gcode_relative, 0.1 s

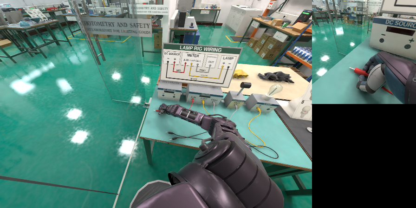R 524 -357 799, 37 44 -82, 77 -64 0, 5, tips 14 25 91, 15 49 92, 6 36 62, -8 34 56, -18 32 50. Base. Camera 116 -48 1439, 56 -39 -74, -57 -82 0

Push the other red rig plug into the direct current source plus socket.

G91 G1 X0.2 Y0.5 Z0.3 A0.0 B0.0 C0.0 S0.0
M100 (thumb) 0.7 7.7 -3.0
M100 (index) 1.2 -4.6 -4.2
M100 (ring) 0.0 0.0 -1.0
